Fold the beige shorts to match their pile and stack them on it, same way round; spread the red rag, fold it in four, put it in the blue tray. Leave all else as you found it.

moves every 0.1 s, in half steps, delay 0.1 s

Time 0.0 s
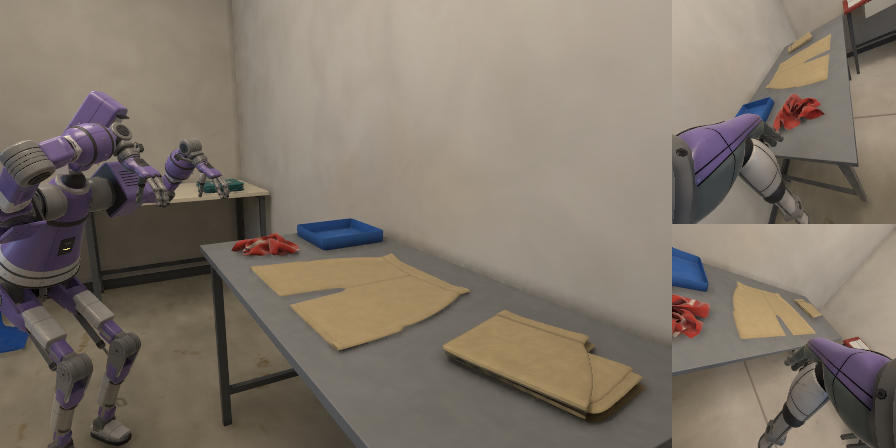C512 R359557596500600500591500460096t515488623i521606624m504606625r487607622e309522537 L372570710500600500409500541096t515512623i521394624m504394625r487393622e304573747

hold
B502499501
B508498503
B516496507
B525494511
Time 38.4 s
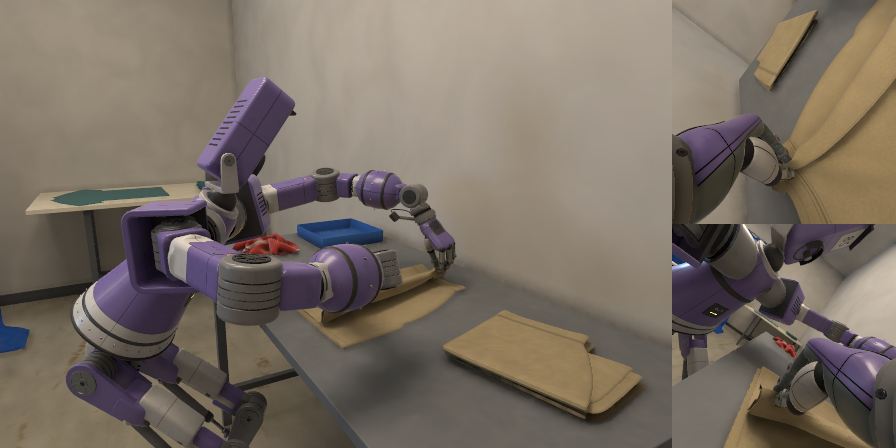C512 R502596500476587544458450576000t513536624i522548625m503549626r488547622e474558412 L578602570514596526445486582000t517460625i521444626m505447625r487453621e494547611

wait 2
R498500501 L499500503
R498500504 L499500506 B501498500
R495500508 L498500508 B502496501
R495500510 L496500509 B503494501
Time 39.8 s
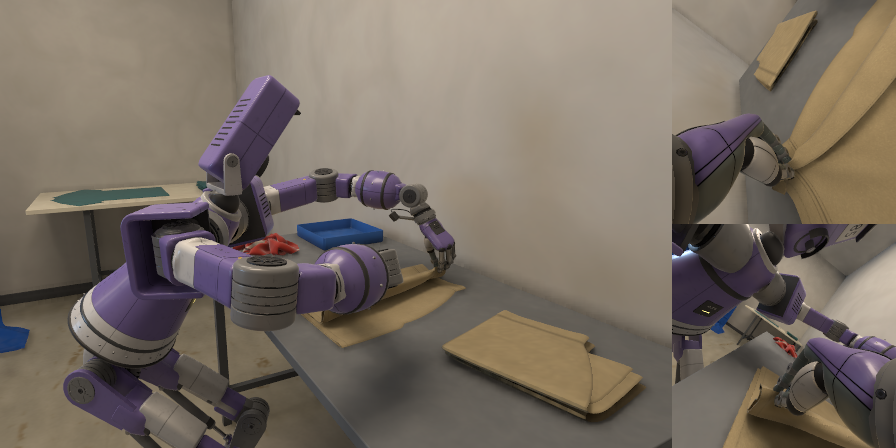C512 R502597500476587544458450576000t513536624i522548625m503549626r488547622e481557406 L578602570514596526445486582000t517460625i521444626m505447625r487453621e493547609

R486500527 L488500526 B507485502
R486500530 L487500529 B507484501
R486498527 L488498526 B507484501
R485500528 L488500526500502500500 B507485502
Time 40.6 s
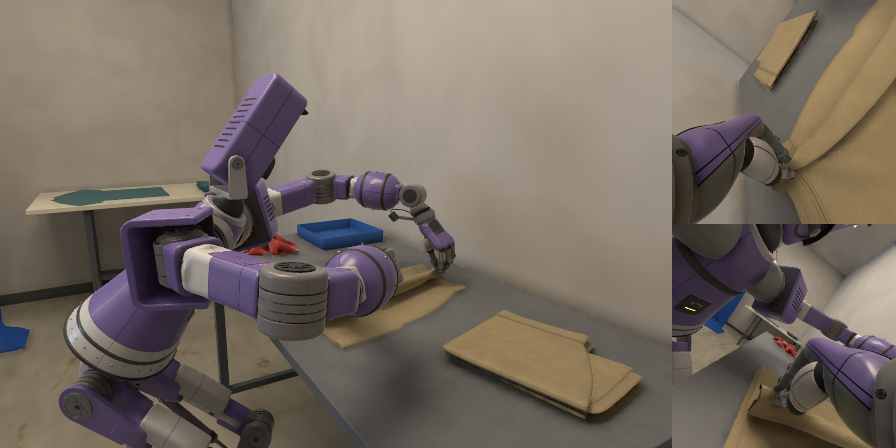C512 R502597500476587543458450576000t513536624i522548625m503549626r488547622e492557399 L578602570514596526445486582000t516460625i521444626m505447625r487453621e491547604

R487498525e509498511 L490498522 B506487501
R488500522e509498511 L492500521 B506488502
R490502518e508500509 L491502520 B505489502
R493498516e506498506 L493498516 B504491501
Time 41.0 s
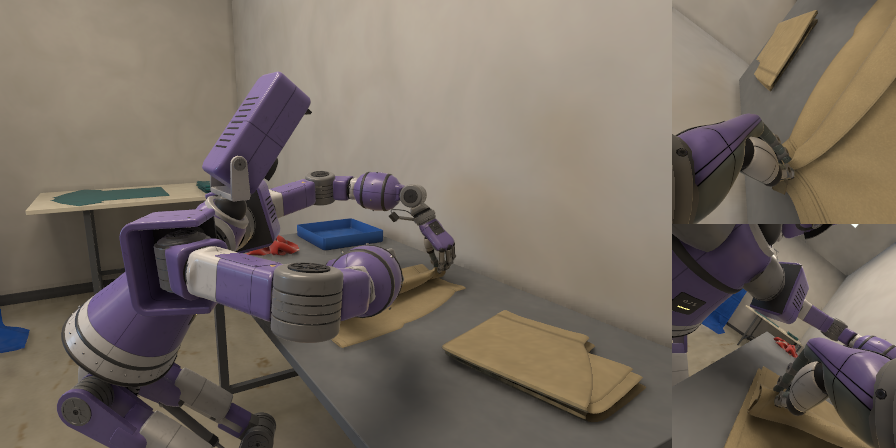C512 R502597500476587543458450576000t513536624i522548625m503549626r488547622e497557396 L578602570514596526445486582000t516460625i521444626m505447625r487453621e491548602

R492500514e506500506 L492502514 B503492501
R493500511500502500500e504500502 L495500510 B503494501
R496498509e502498503 L498496508 B503495501
R497500507e502500503 L499500506
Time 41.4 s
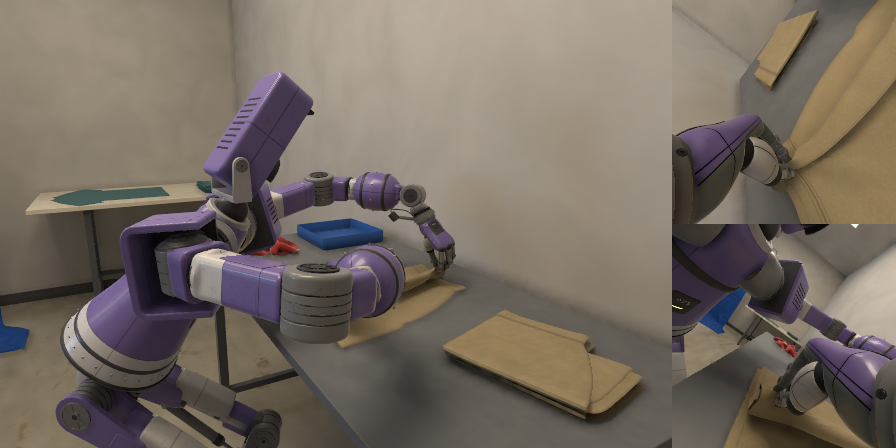C512 R502596500476587544458450576000t513536624i522548625m503549626r488547622e501556395 L578602570514596526444486582000t516460625i521444626m505447625r487453621e490548600

Re501498502 L500500504 B501499500
L498502504
hold
L502500499500502500500
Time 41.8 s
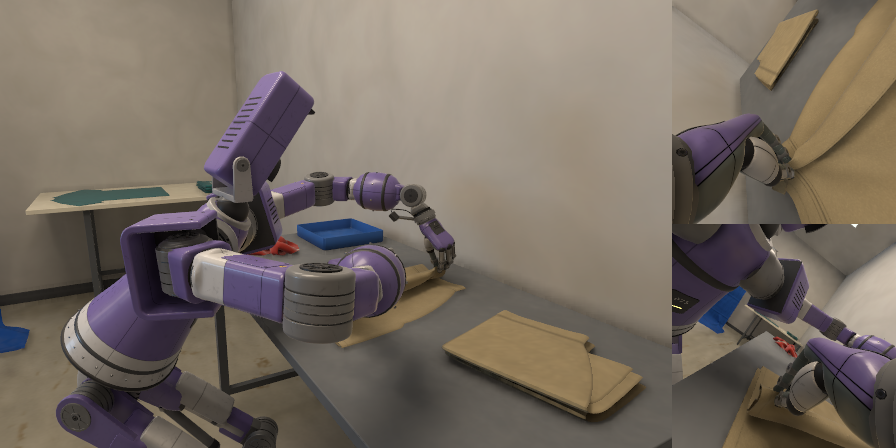C512 R502597500476587544458450576000t513536624i522548625m503549626r488547622e501556394 L578602570514596526444486582000t516460625i521444626m505447625r487453621e490548600

L502500499
hold
hold
hold
L500500500
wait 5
R503504493 L502502496502500503500
R504510488501500502500e493520488 L503502493504500507500
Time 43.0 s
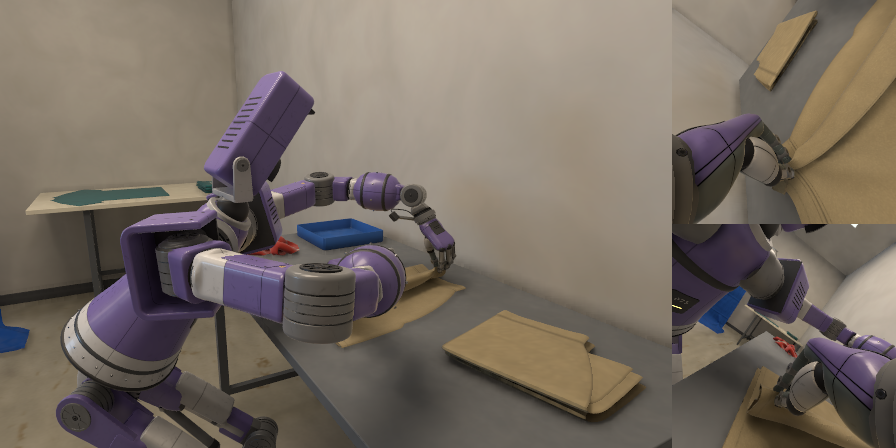C512 R502597500476587544458450576000t513536624i522548625m503549626r488547622e501556394 L578602570514596526445486582000t516460625i521444626m505447625r487453621e490548600

R507514484e491528489 L506504491505502508500
R507514481503500501500e488530489 L506504491507502507500
R509512480503500501500 L505504490508502509500
R508516479504500502500 L505508490509500511500
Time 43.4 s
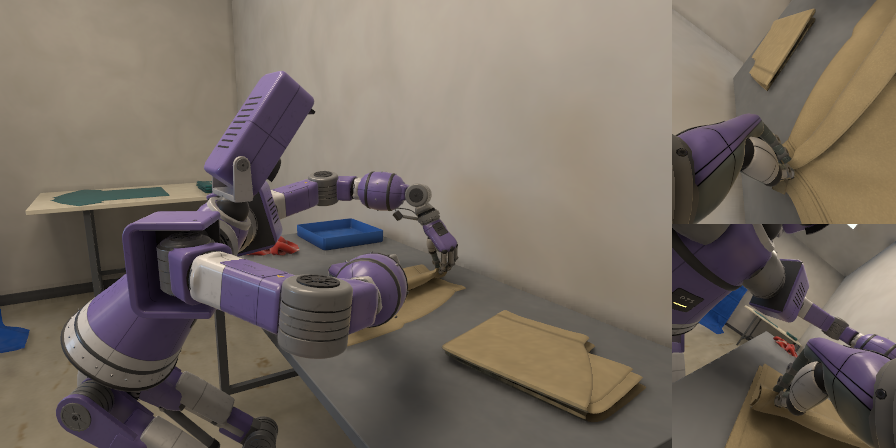C512 R503598498475586544458449575000t513536624i522548625m503549626r488547622e500561392 L579602569510595528446481582000t517460625i521444626m505447625r487453621e494547597

R511516479e488526489 L509508488506500510500
R511516479504500502500e488528489 L509508488506502510500
R508514479e486528490 L507508489507502512500
R510514478504500502500 L509508488509502511500
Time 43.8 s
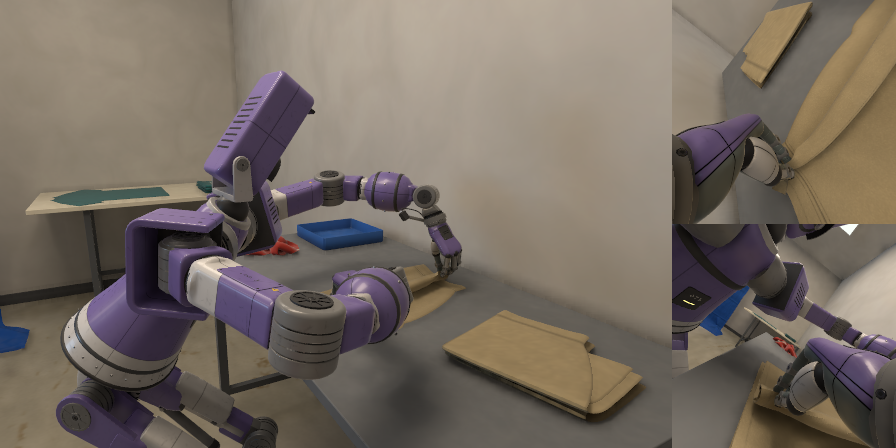C512 R505602494475585546459447574000t513536624i522548625m503549626r488547622e497566390 L580604566503594533448473581000t517460625i521444626m505447625r487453621e499547591

R509514476 L508508486508500509500
R508514479504500502500 L506510487508498509500
R508512479504500502500e489522493 L507510489508498509500
R508512479504500502500m503486492e486528492 L508510486508500509500
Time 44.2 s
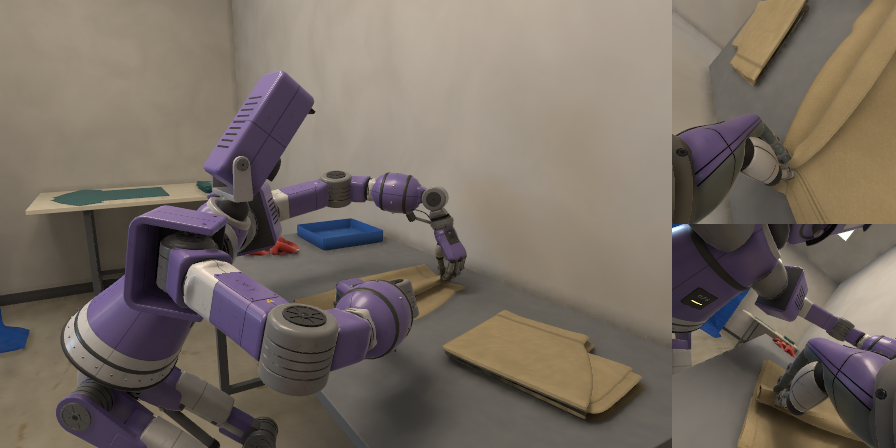C512 R507605489473583549459444572000t513536624i522548625m503549626r487547622e494570388 L581606564496592539451464580000t517460625i521444626m505447625r487453621e504546585

R507512481502500503500e490522495 L509508488507500507500
R507510484502500503500e491516496 L507506489506498506500
R503506489 L504506495
L502502499503500501500
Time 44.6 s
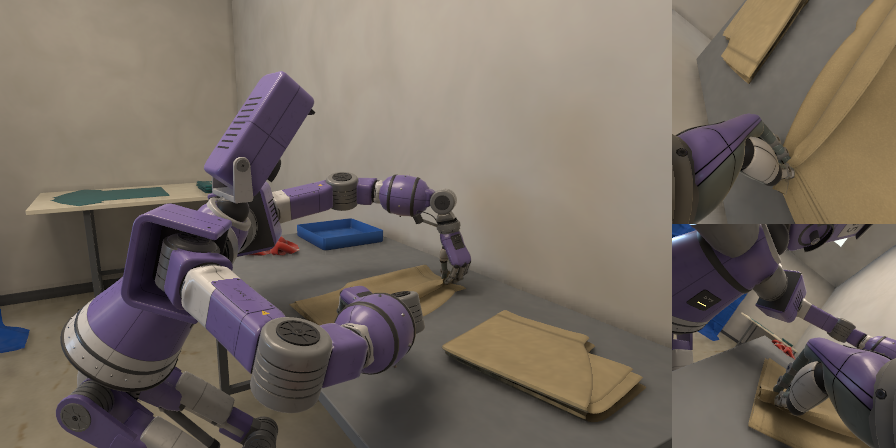C512 R509607485471581551461442571000t513536624i522548625m503549626r487547622e492575387 L582607561490590543453457577000t517460625i521444626m505447625r487453621e508547579

hold
hold
R500500500500500500500
hold
hold
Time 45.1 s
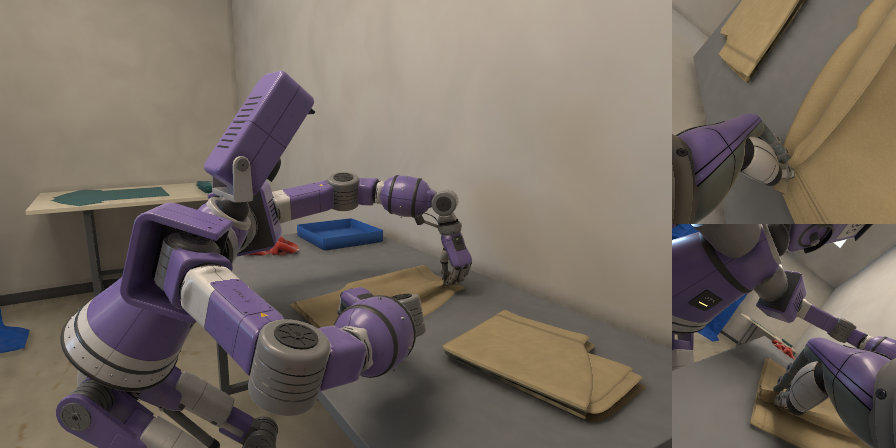C512 R509607485471581551460441571000t513536624i522548625m502549626r487547622e492575387 L582608561489589544453456577000t517460625i521444626m505447625r487453621e509547578

hold
R499500498497500499500m503486492 L501500502497500499500
R501500497493500497500t506533485i497484492m502493495r500505500 L500500500493500497500t502468483i499519491m499507495r500495501
R501498497492500495500t503510495i499505500m501508499r500511500 L500500500492500495500t499493495i500503497m499494499r499485501
R501498497492500495500t502490500i500518501m501517499r499518501 L502500499492500495500t498513500i500489499m499487500r500481501
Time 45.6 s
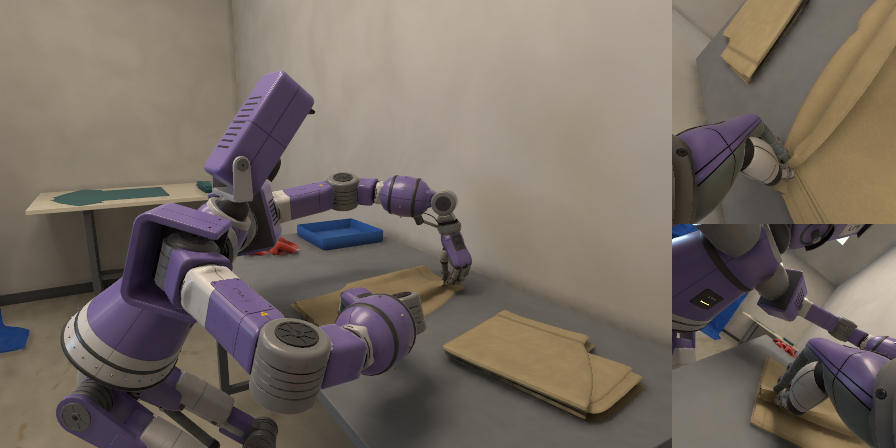C512 R509607484472583549459444572000t513537624i522549625m503551626r487549622e492575387 L582608560490590542453459578000t517459625i521443626m504447625r487451622e508547579

R502498496490500495500t502486500i500520500r500519501 L502500499492500495500t498518500i500488499m500485500r500481501
R503500498490500495500t502482502i499519499m501515500r500512499 L501500497491500494500t498520501i500487500m500486501r501491499
R502500499490500495500t500492501i499508499m500507500r501506499 L500500496491500494500t499510500i500494500m500494500r500496499
R502500499491500494500t500498500i499502500m500503500 L501500497491500494500t500502500i500499500r500499499
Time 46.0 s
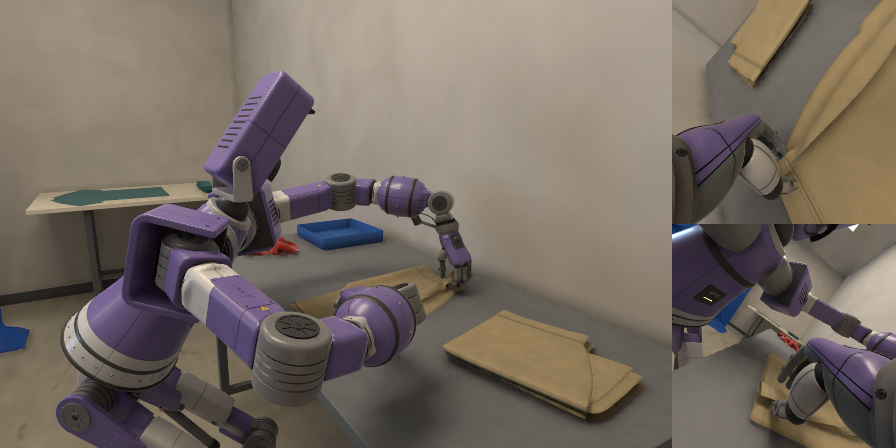C512 R510607483475586544458449575027t515526624i522568625m504567625r487568623e493572387 L583608560493592538452464580028t515474624i521431625m504432625r487431623e507548582

R503498498491500494500t500502500i500498501m500499500 L500500496491502496500t500498500m500501500
R503498498492500495500 L499498498491500496500
R502500499491500496500i500499500 L499500498492500495500
R500500500492500495500 L501500497495500496500
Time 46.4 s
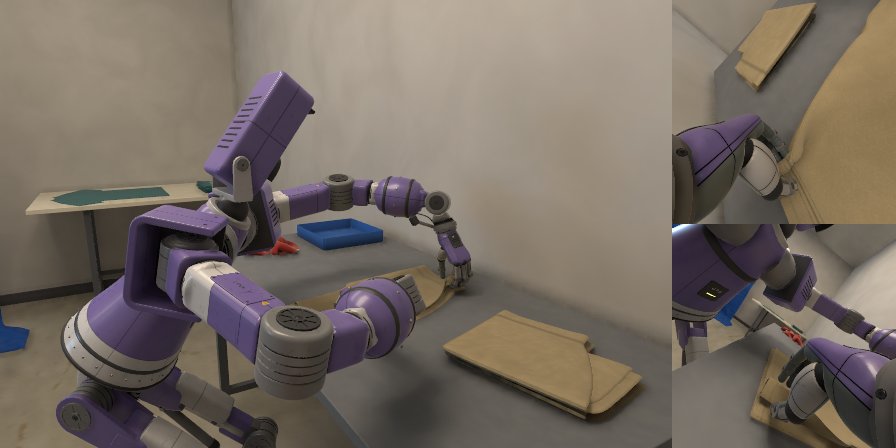C512 R510607483479590538456456578030t515524624i521570626m504570625r488569622e493570387 L583608559497595531450472582031t515476624i521430625m504430625r487430622e505549584

R500500500 L501500497496500498500
L500500500
hold
hold
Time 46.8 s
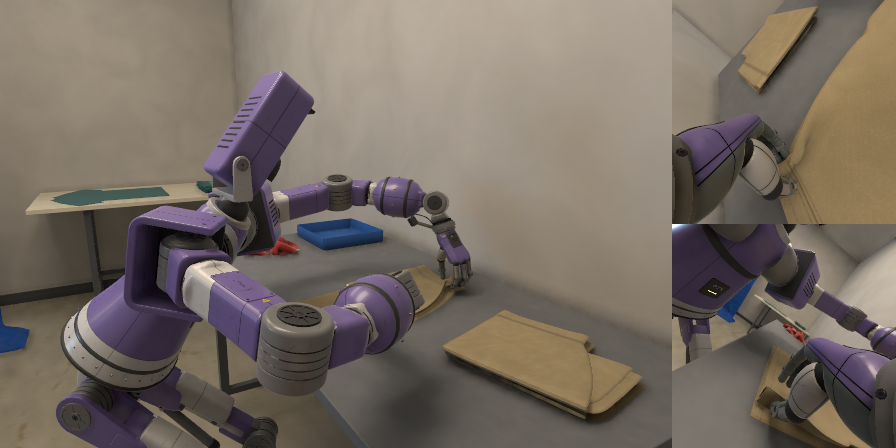C512 R510608483480591536455459580030t515524624i521569625m504569625r488569622e494569387 L583608559499596529450474583030t515476624i521430625m504430625r487430622e504549586

hold
hold
hold
L502500499
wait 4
R509498485494500499500t500494500i500505500m500505500r500506500 L503500493497500499500t500506500i500494500m500494500r500494500
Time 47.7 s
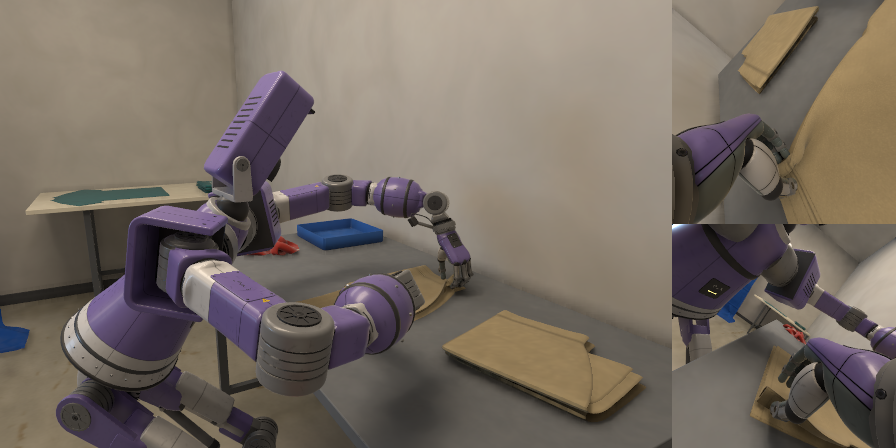C512 R510608483480591536455459579030t515524624i521569625m504569625r488569622e494569387 L583608559499596529450474583030t515476624i521430625m504430625r487430622e504549585

R517498471491500496500t500489500i500511500m500511500r500511500 L506500487493500497500t500512500i500489500m500488500r500488500
R523498465489502493500t500486500i500514500m500514500r500513500 L507500481492500495500t500514500i500486500m500486500r500487500
R521498466486502492500r500510500e495476492 L506498480491500494500i500491500r500490500
R520496471486500492500t500494500 L506496480491500494500
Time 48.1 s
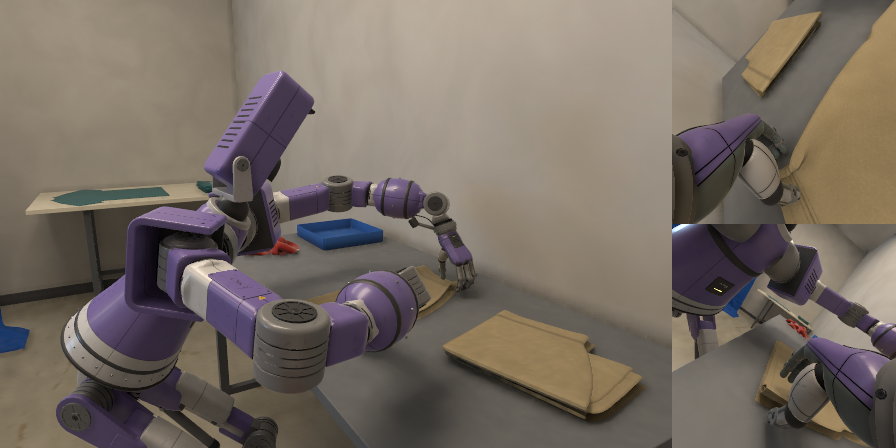C512 R514607477484594530454466582053t515513625i521581625m504581625r488581622e493567386 L585608556501597525450479584054t515487624i521418625m504418625r487418622e504550585

R517494478486502492500 L505496481489500493500
R515488486486506492500 L503496482489500493500
R512482493485510495500 L501494483489500493500
R512472500487514494500 L498490485488498496500
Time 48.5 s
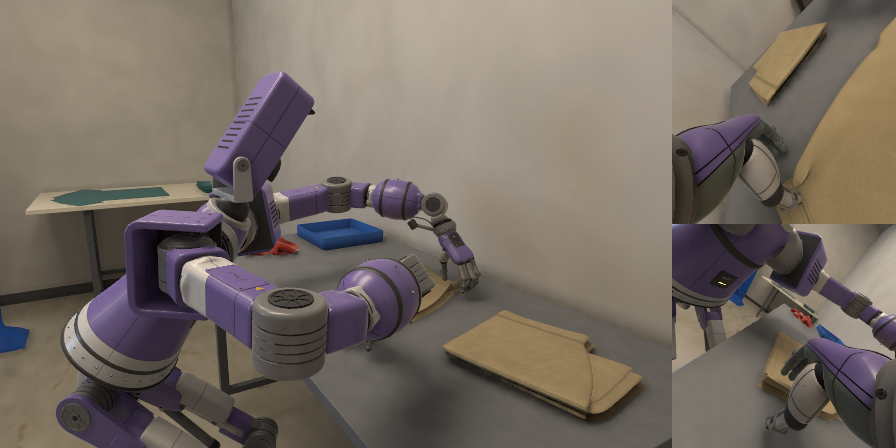C512 R517606472489597522455476586059t515510625i521584625m504584625r488584622e493562385 L586607552505598519449487585059t515490624i521416625m504416625r487415622e503551587

R513464502487514494500 L496486486488496496500
R514458503486516492500 L492476486488496496500
R513460506487516494500 L489466483486496497500
R514466508489516497500e503464505 L486462485486496497500
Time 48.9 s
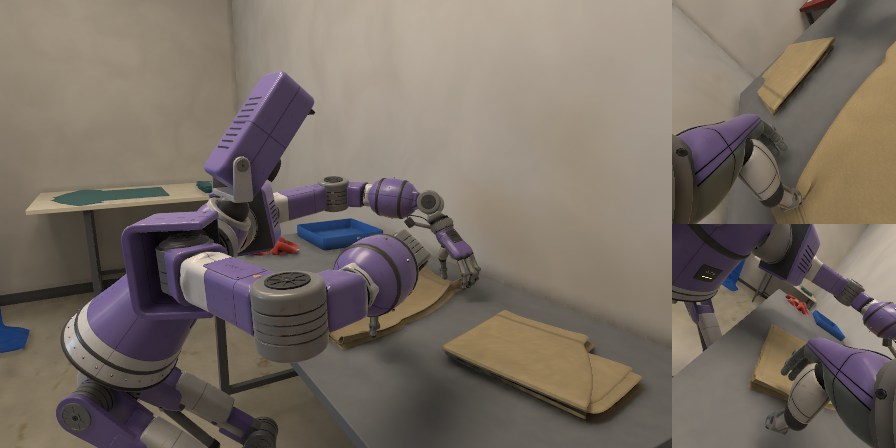C512 R521598472495599511464488593060t515509625i521584625m504584625r488585622e493557385 L584603548508599509446496584059t515490624i521416625m504416625r487415622e501551589

R515468509492518498500 L484460486486496497500
R516472511494520499500 L482462490489496497500
R516476514497522499500 L480468491491496501500
R517476516497522499500 L479470492491496501500
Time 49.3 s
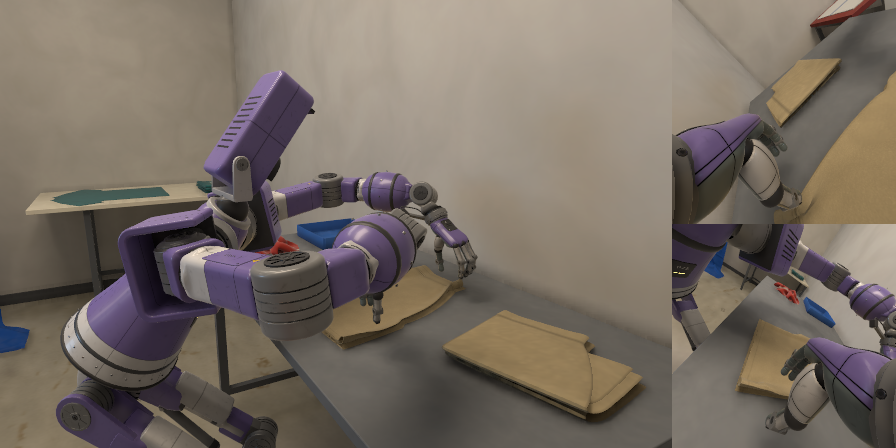C512 R523593474498600507475493597060t515509625i521584625m504584625r488585622e494550387 L582596545510599502444504583059t515490624i521416625m504416625r487415622e497548593

R515476517496522498500 L477474493494496501500
R514476519497520499500 L475474497494496501500
R515478521497520499500 L475474497494496501500
R515480521497520499500 L475476501494496501500
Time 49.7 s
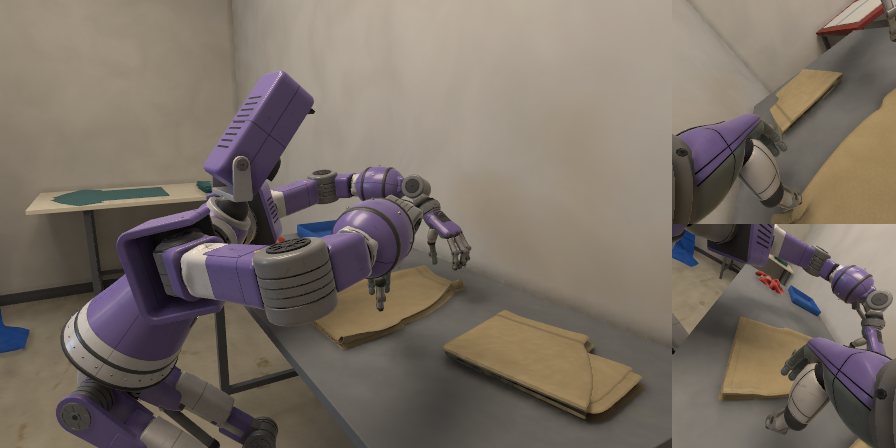C512 R527587478499600505492495600060t515509625i521584625m504584625r488585622e495546388 L576590544509599496441508580059t515490624i521416625m504416625r487415622e493546597

R515482521496520500500 L473476502496496500500
R514484522497518499500 L473480505496498500500
R514486522497516499500 L474480504494498501500
R514486522497516499500e507472519 L474482504494498501500
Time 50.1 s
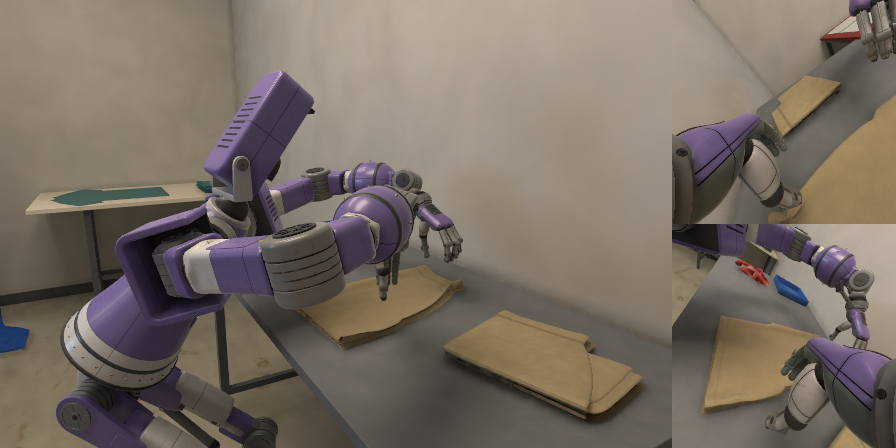C512 R530583482499600502506498600060t515509625i521584625m504584625r488585622e497542392 L571585544509599493439511579059t515490624i521416625m504416625r487415622e488545601

R512488523497516499500 L474484504496498500500
R511490521499514498500 L475486506497498502500
R510492520499512498500 L478486507497498502500
R507496512 L486494504498498501500
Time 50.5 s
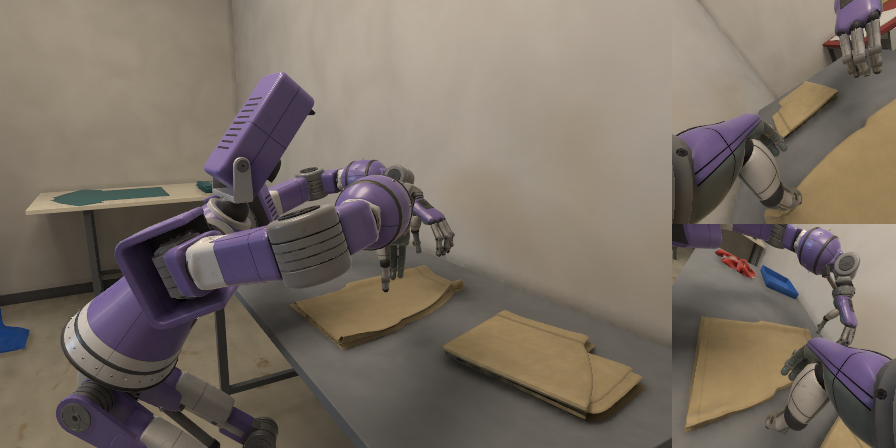C512 R533581487500600500517500599060t515509625i521584625m504584625r488585622e499537396 L565581545509599490438513577059t515490624i521416625m504416625r487415622e484545604

hold
hold
hold
hold
R500502500e500494500 Le500500500
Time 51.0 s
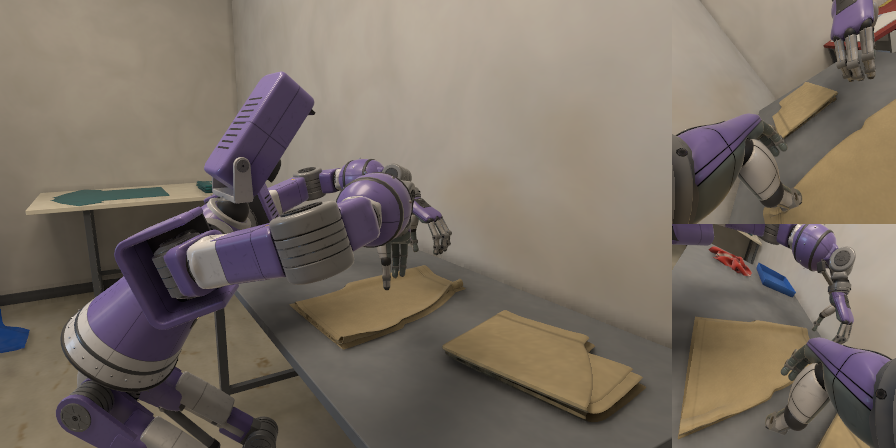C512 R533581488500600500519500598060t515509625i521584625m504584625r488585622e499536397 L564581545509599490437514577059t515490624i521416625m504416625r487415622e482545605

Re499492498 L500502500
Re498486501 Le498488501
Re498484501 Le497482499
Re499480503 Le497478499
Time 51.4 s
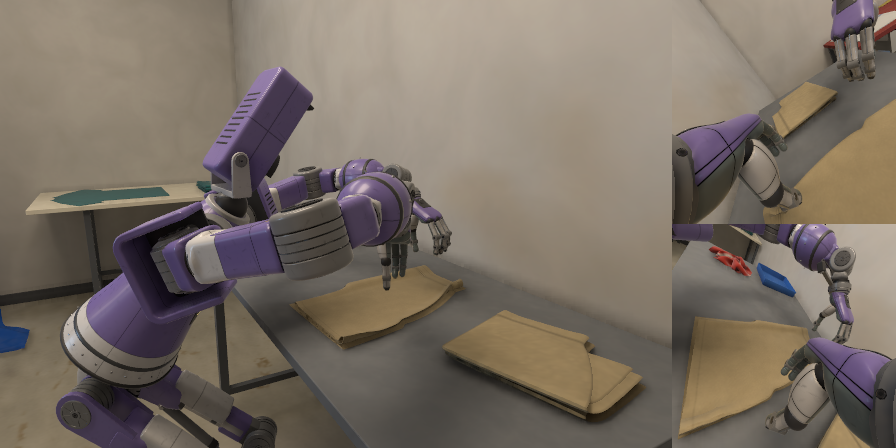C512 R533581488500600500519500598060t515509625i521584625m504584625r488585622e499535397 L564581545509599490437514577059t515490624i521416625m504416625r487415622e482544605

Re501480502 Le497476499
Re499478503 Le498472501
Re499476503 Le499472498
Re499476503 Le499474498
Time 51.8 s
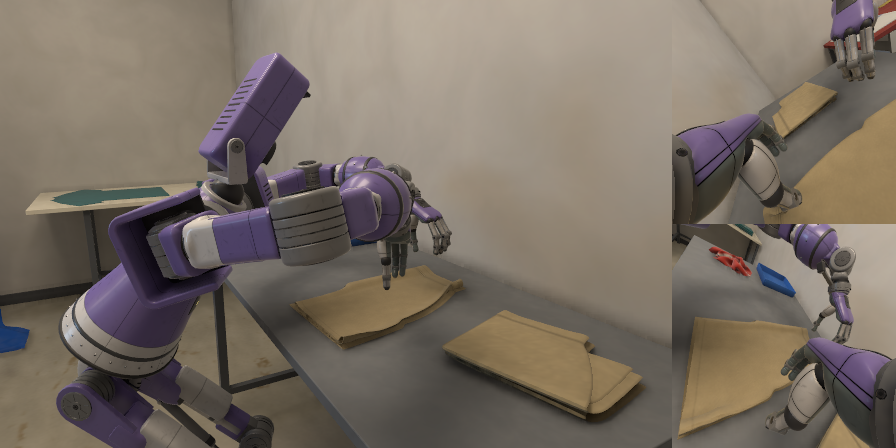C512 R533581488500600500519500598060t515509625i521584625m504584625r488585622e499530397 L564581545509599489437514577059t515490624i521416625m504416625r487415622e482539605

Re500476500 Le499472498
Re500476504 Le499472498
R500500500e499478503 Le501474497
Re501484502 L500500500e501480497
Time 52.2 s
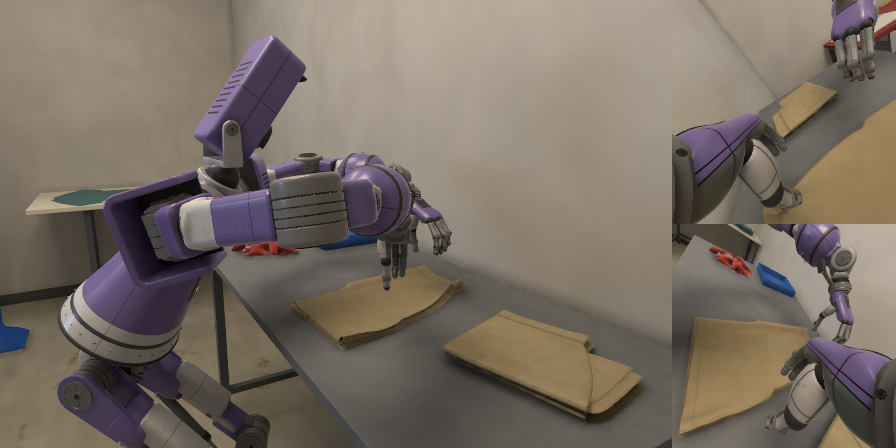C512 R533581488500600500519500598060t515509625i521584625m504584625r488585622e499525398 L564581545509599489437514577059t515490624i521416625m504416625r487415622e481533604

R500498500 Le499484498
R500498500
Re500494500 L498500501e498494501
Le501492502
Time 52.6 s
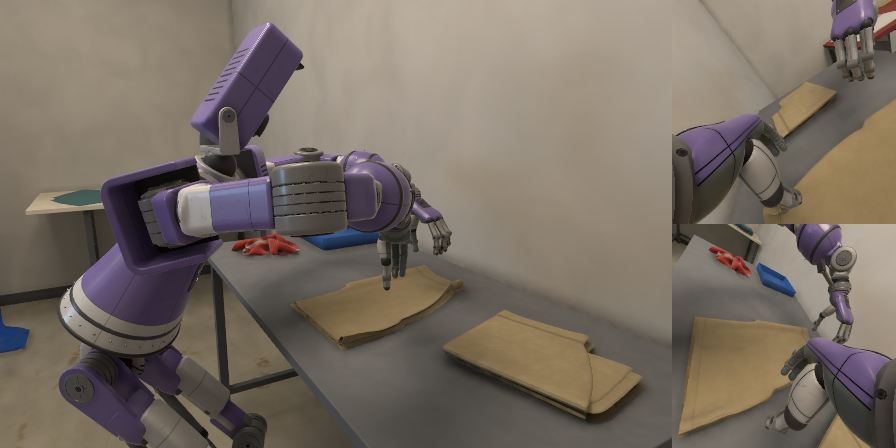C512 R534581488500600500519500598060t515509625i521584625m504584625r488585622e499522398 L564581545508599490437513577059t515490624i521416625m504416625r487415622e482530604

hold
L500502500
hold
R500498500
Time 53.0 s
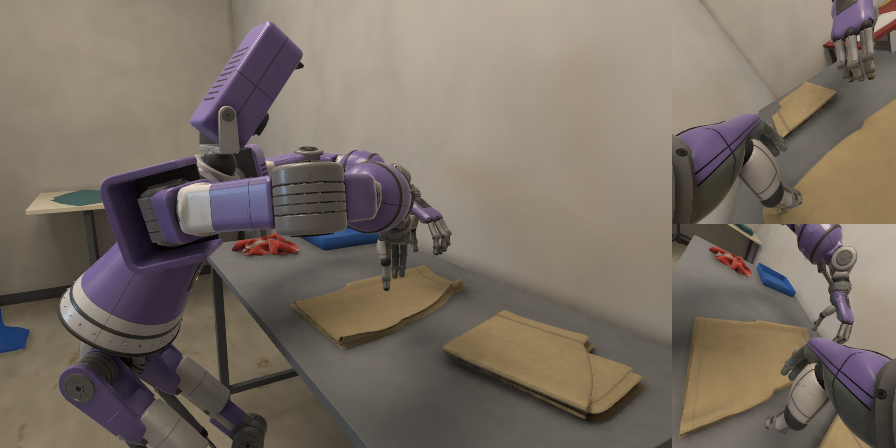C512 R533581488500600500519500598060t515509625i521584625m504584625r488585622e499522398 L564581545509599490437514577059t515490624i521416625m504416625r487415622e481529604

hold
L499500503
L495500508501498502500
L492500514504496502500
L489498521508494505500
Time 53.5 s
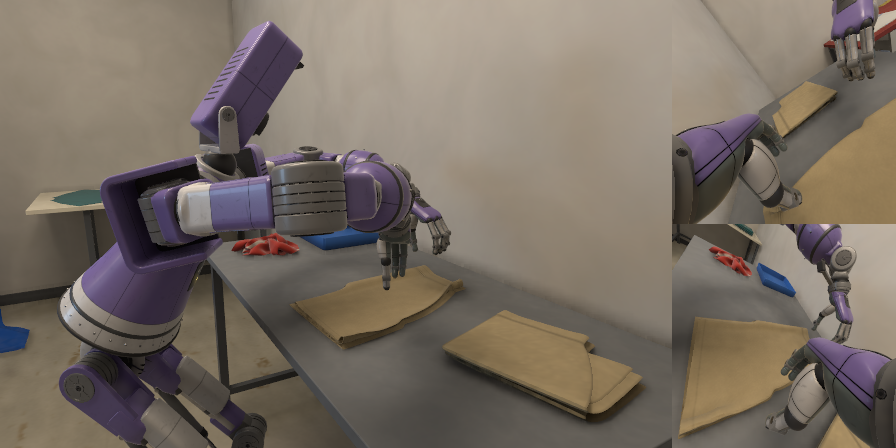C512 R533581488500600500519500598060t515509625i521584625m504584625r488585622e499522398 L564581546508599490437513577059t515490624i521416625m504416625r487415622e481529604

L486498527509492506500
L481498533510490508500e484480508
L477500543511488510500e476474510
L474498549512486509500e474476511
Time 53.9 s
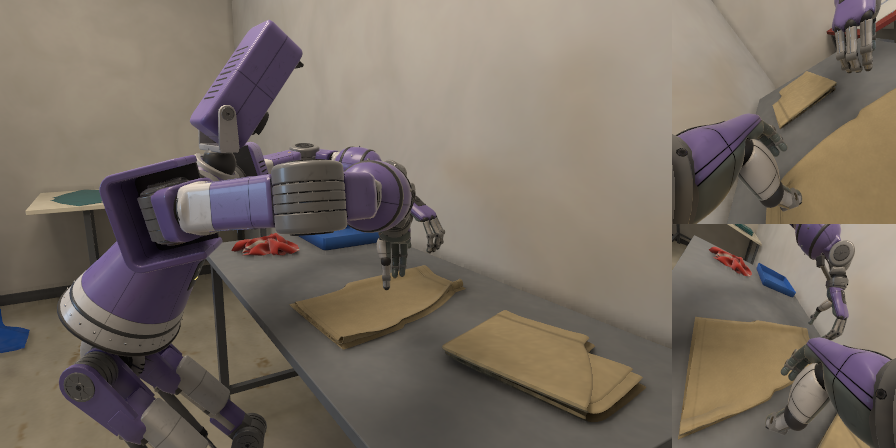C512 R533580488500600500519500598060t515509625i521584625m504584625r488585622e499522398 L560581553504600497431505573059t515490624i521416625m504416625r487415622e478526606

L467502553515482512500e472482512
L463498558515478512500e466478514
L461500562513476513500e460480515
L456502565513472513500e462486514
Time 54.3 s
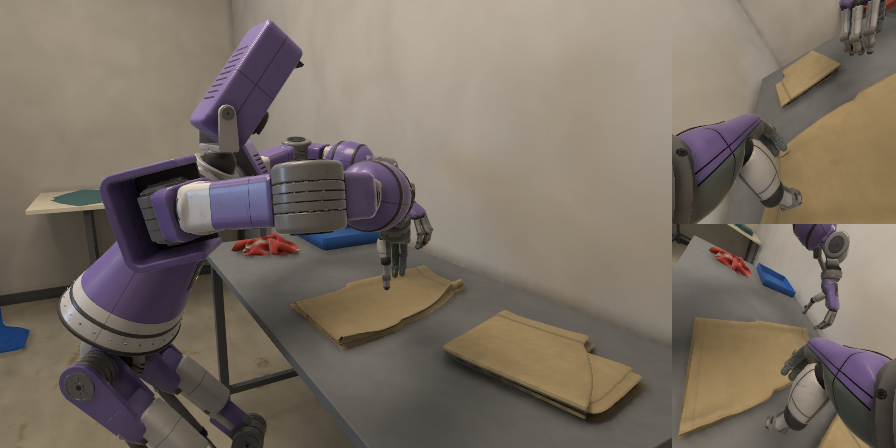C512 R533581488500600500519500598060t515509625i521584625m504584625r488585622e499522398 L553581565496600506422492562059t515490624i521416625m504416625r487415622e472522609

L451504566513470513500e456488516
L447506566513468513500e453488515
L445510563511466514500e453496515
L445512555510464513500e455504514
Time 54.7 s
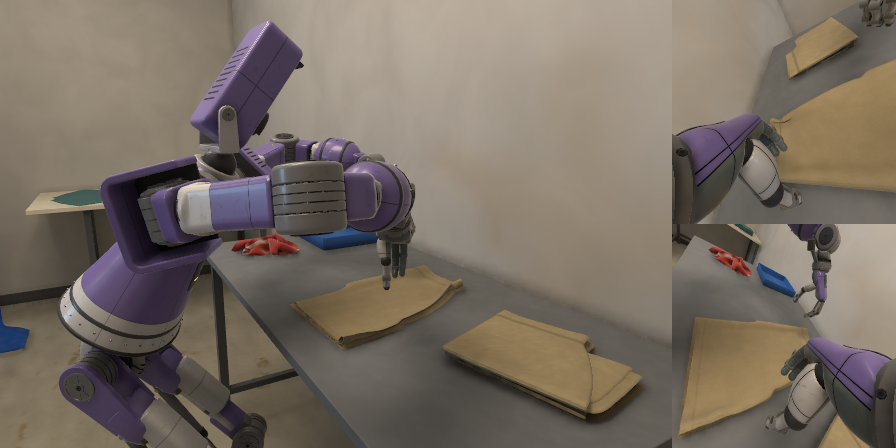C512 R533581488500600500519500598060t515509625i521584625m504584625r488585622e499522398 L542582579484598513412480542059t515490624i521416625m504416625r487415622e462519612

L443516549507462512500e455510514
L444520539506462510500e456514513
L446524531506462510500e462522512
L450526522505464508500e464526510
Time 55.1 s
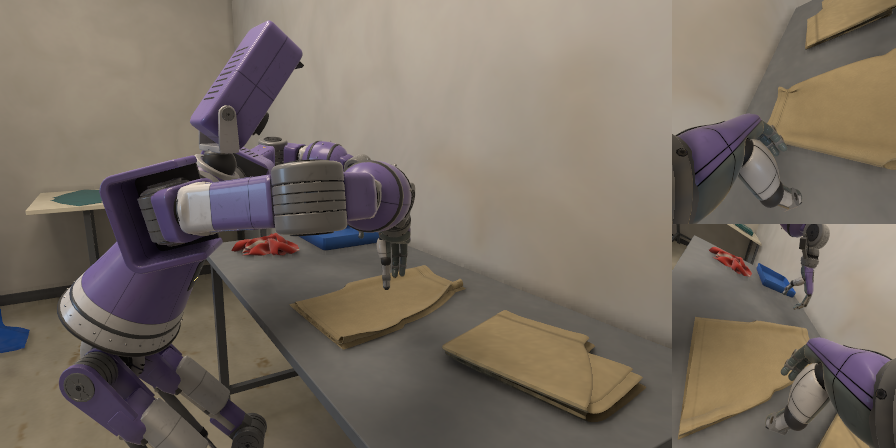C512 R533581488500600500519500598060t515509625i521584625m504584625r488585622e499522398 L530586588474596511405472516059t515490624i521416625m504416625r487415622e452522615

L455528511504464507500e472528508
L462528500502468503500e475530506
L468528490501470502500e483536503
L476524480500472500500e494536501
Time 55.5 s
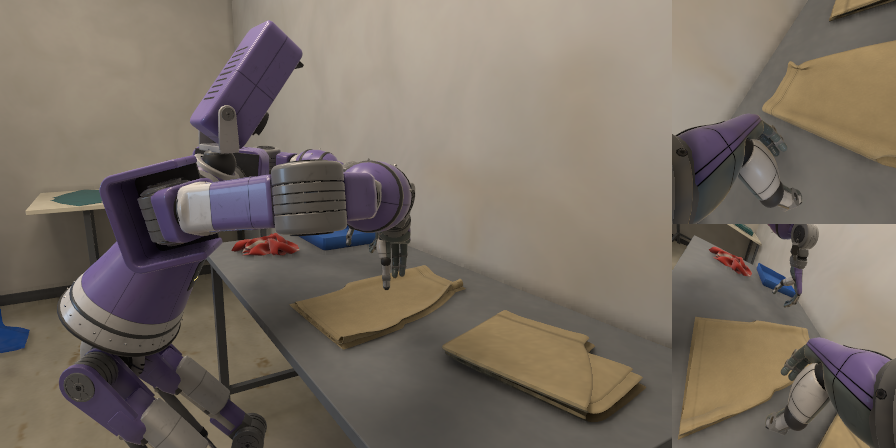C512 R533581488500600500519500598060t515509625i521584625m504584625r488585622e499522398 L521591590468595506405469492059t515490624i521416625m504416625r487415622e446528617

L481524474502474499500e500540500
L487520468502476496500
L493516462501478494500e512542500
L501510460502480492500e518526498
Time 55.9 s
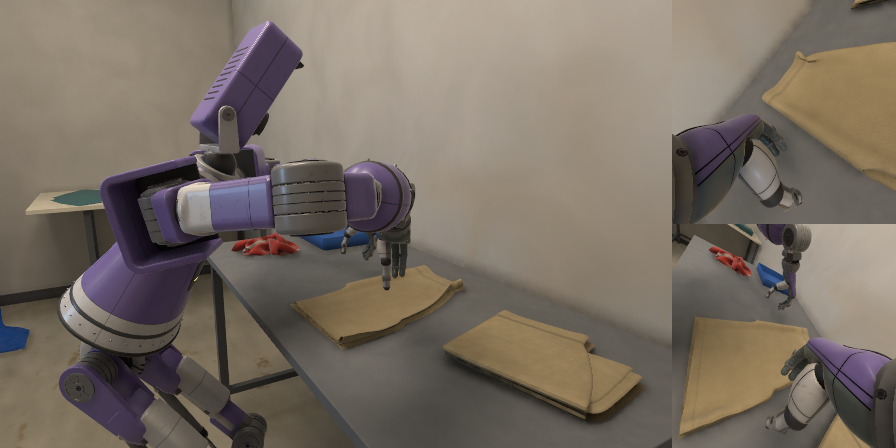C512 R533581488500600500519500598060t515509625i521584625m504584625r488585622e499522398 L518596585469595501408470476059t515490624i521416625m504416625r487415622e445537618

L505504455503482489500
L508502453502484487500e528532492
L509500457502486487500e526524493
L511494460502488487500e529514494
